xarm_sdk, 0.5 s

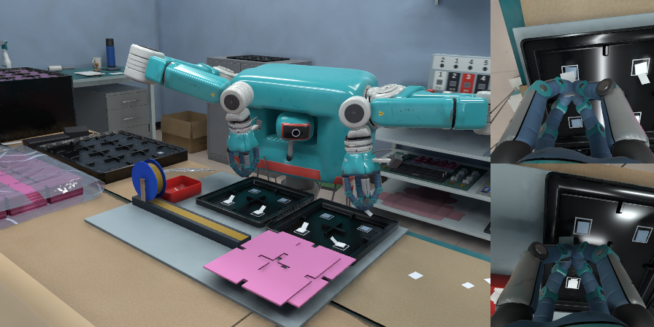R 300 -37 819, -19 3 -98, 72 69 -12, 0, tips 0 -8 121, 6 0 121, 0 5 122, -7 0 123. L 345 302 820, 5 20 -98, 86 48 14, 2, tips 0 8 121, 7 0 121, 0 -7 123, -5 0 122. Base. Camera 1293 535 1219, -82 -48 -31, -51 86 2
right.set_servo_cartesian([300.5, -37.3, 819.4, -173.0, -8.7, 132.8])
right.set_gripper_position(0)
right.move_thumb(0.0, -8.4, 121.2)
right.move_index(5.5, 0.0, 120.8)
right.move_middle(0.0, 5.1, 122.2)
right.move_ring(-6.8, 0.0, 123.0)
left.set_servo_cartesian([344.7, 301.9, 819.6, 171.8, -8.9, 120.5])
left.set_gripper_position(12)
left.move_thumb(0.0, 8.1, 121.0)
left.move_index(7.3, 0.0, 121.3)
left.move_middle(0.0, -7.1, 123.1)
left.move_ring(-4.7, 0.0, 122.2)
base.move(0.0, 0.0, 0.0)

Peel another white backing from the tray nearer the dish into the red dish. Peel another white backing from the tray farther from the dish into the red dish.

right.set_servo_cartesian([384.1, -130.6, 827.3, -180.2, -3.6, 175.9])
right.move_thumb(0.0, -3.4, 118.6)
right.move_index(-3.2, 0.0, 115.4)
right.move_middle(0.0, -6.1, 115.3)
right.move_ring(6.6, 0.0, 115.0)
left.set_servo_cartesian([345.8, 290.3, 820.4, 172.0, -8.6, 120.4])
left.set_gripper_position(0)
left.move_thumb(0.0, 2.6, 118.1)
left.move_index(-2.8, 0.0, 115.9)
left.move_middle(0.0, 8.3, 114.2)
left.move_ring(7.0, 0.0, 114.8)
